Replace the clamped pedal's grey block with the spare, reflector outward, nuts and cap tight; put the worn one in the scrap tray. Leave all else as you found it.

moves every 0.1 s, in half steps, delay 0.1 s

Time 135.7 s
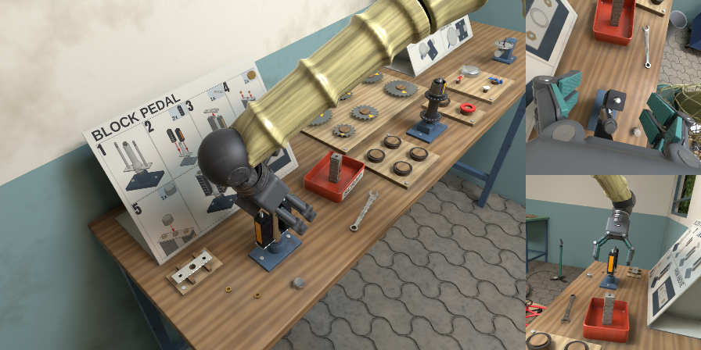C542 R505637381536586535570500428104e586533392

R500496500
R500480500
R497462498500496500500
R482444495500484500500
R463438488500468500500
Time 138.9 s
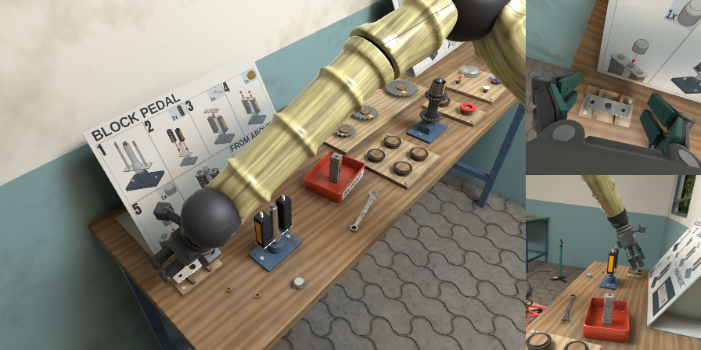C542 R456650366463584539572500569104e573548394

R500524500
R500512500
R501504498
hold
hold
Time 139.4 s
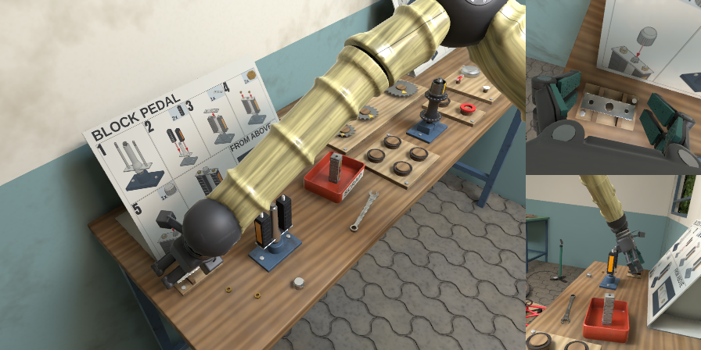C542 R456654366463584539572500569104e571550394

hold
hold
R500498500500500500473
hold
hold
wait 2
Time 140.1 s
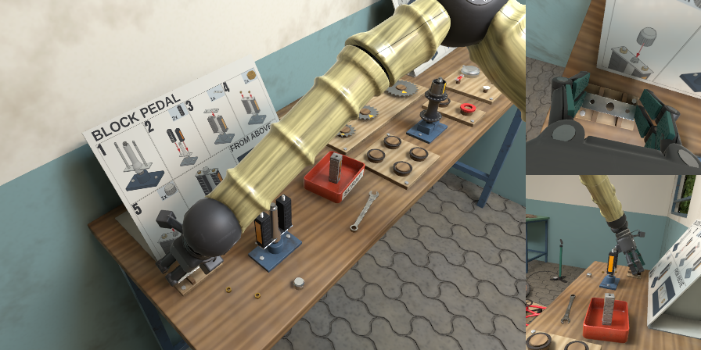C542 R456654366463584539572500569083e571550394

hold
R500490500500500500490
R500474500
R503444499
R506414501
R518392505
R534382510
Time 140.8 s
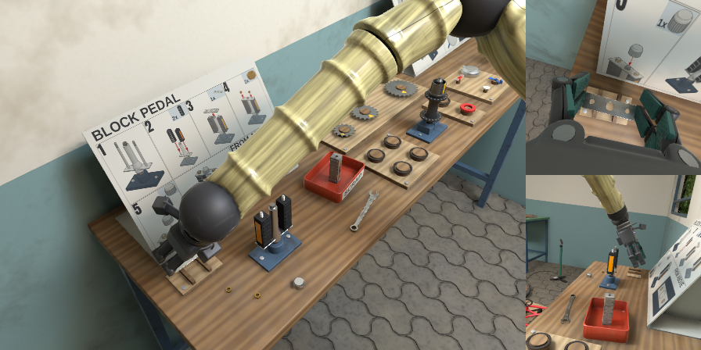C542 R457643366463584539572500569083e575546394

R559392517
R586418523
R605450529
R617478533498500499500
R613498531
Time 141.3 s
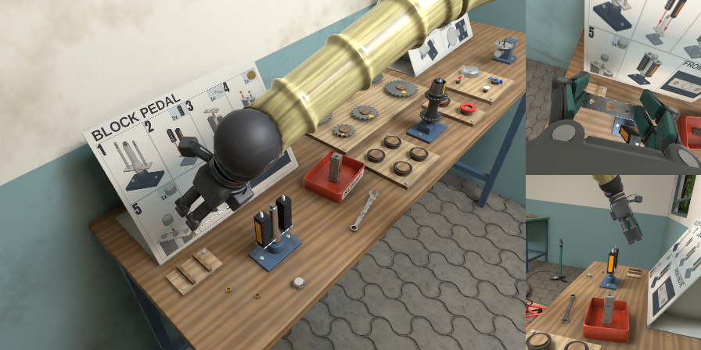C542 R475619372462584539572500569083e597534402

R600510526499500497500
R572520519
R540526511
R514522503
R504512500
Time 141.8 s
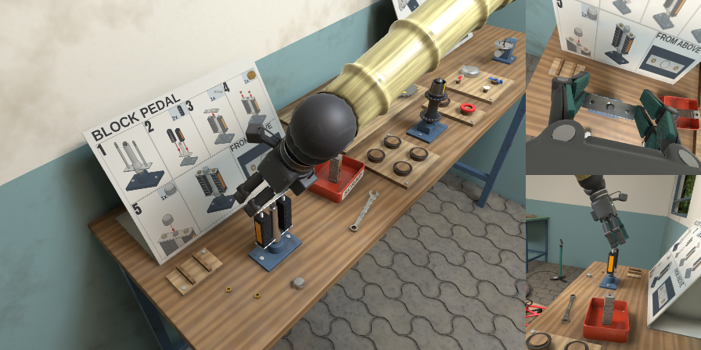C542 R497622378462584538572501570083e616533412

hold
hold
hold
hold
R499500497
hold
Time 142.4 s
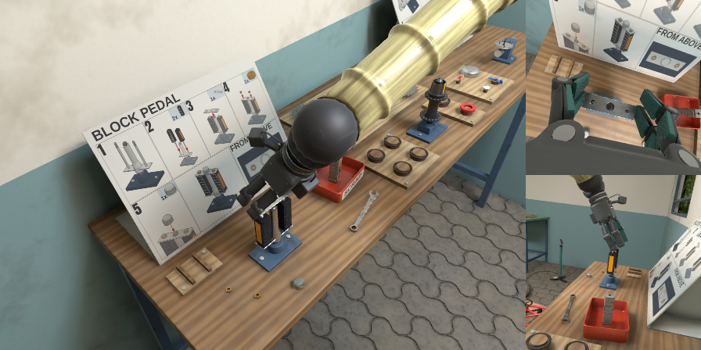C542 R497623378463584539572500569083e616533413

R499500497
hold
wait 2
R499502497500498500500
R499504497500496500500
R500506500
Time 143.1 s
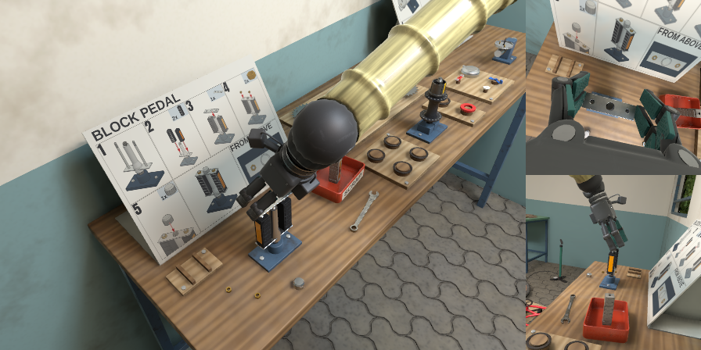C542 R497623378462584538572500570083e616533412

R500510500
R501512498
R501512498
R501510498
R500512500
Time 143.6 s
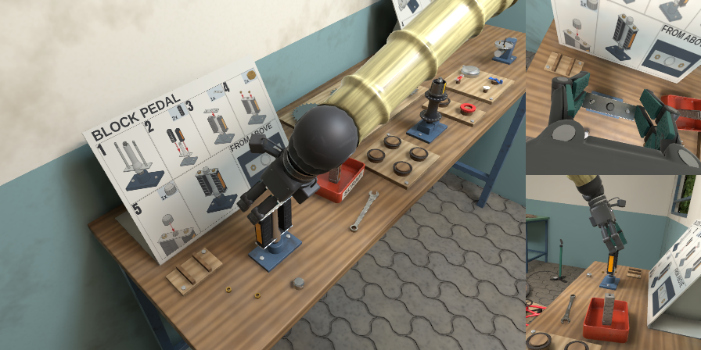C542 R497626378462584538571500571083e615534413

R500512500
R500500500
hold
hold
hold
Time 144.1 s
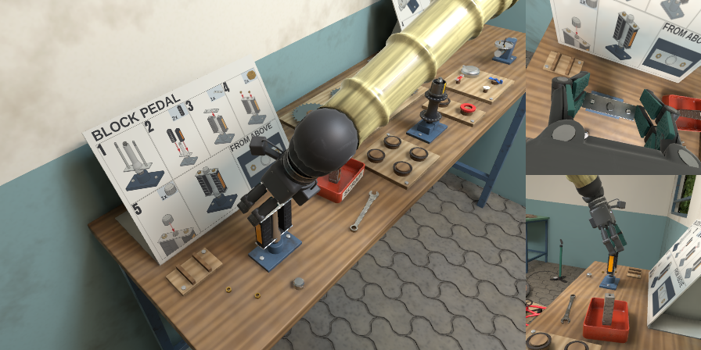C542 R497627378462584538571500571083e615534413

hold
hold
R501500498500500500513
hold
R498498499
hold
